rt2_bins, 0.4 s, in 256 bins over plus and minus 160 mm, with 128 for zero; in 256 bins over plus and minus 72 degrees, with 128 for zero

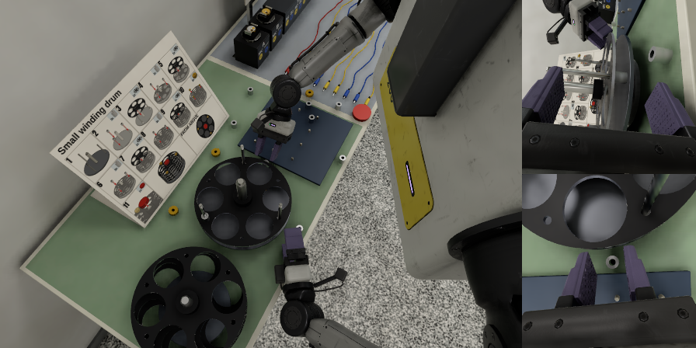R 240 -267 66, 26 59 -77, 92 -40 0, 34. L 180 -18 69, 11 -99 -5, 0 5 -100, 94. Base. Camera 243 225 880, 1 -46 -89, -100 -1 -1

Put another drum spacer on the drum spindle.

0 129 129 100 135 125 126 163 128 128 128 128 128 128 1 128 128 128
